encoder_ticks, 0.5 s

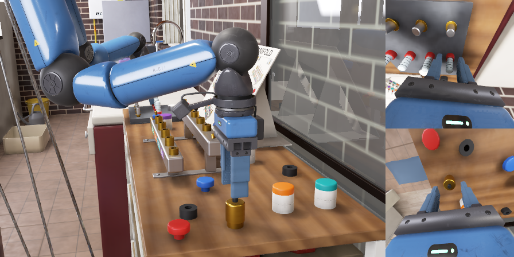R joints 30 10 96 0 -106 -29, 443 -421 978, 0 0 -100, 1 100 0, 52. L joints 53 13 85 13 -92 -62, 403 553 947, 25 -5 -97, 18 98 -1, 37. Torso joints 834. Base. Camera 245 -1114 1261, 17 95 -25, 98 -19 -2
2385,2167,3139,2049,837,1716,52,2647,2199,3017,2201,1006,1348,37,834,0,0,2048

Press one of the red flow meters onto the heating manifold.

2385,2167,3139,2049,837,1716,52,2647,2195,3001,2202,1031,1342,0,834,0,0,2048
